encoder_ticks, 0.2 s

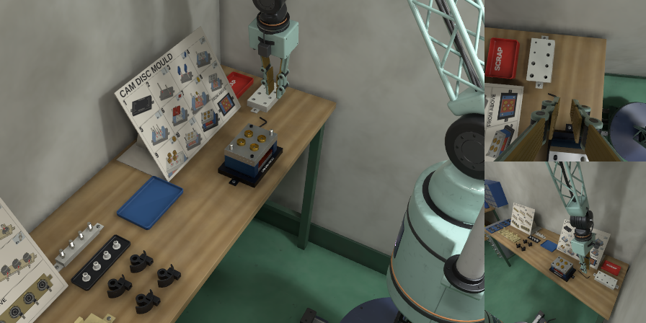R joints 18 37 120 -24 21 97, 647 -256 153, 0 -16 -99, -100 4 -1, 24. Torso joints 162. Camera 54 994 1122, 36 -64 -68, -87 -50 1
2255,2467,3418,1772,2292,3151,24,162

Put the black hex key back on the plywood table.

2291,2433,3402,1979,2346,2920,24,162
